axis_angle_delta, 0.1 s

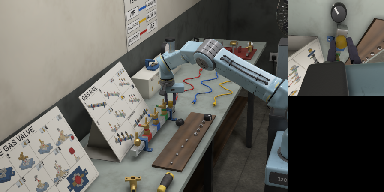R -199 -616 69, 0 -1 -100, -35 94 0, 25. Base. Camera 1588 69 925, -84 -38 -39, -39 92 -5

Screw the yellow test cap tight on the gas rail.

position: -0.5 -0.1 0.0; rotation: -0.01 -0.01 -1.00 27.3; gripper: 0.0
base: 0.0 0.0 0.0
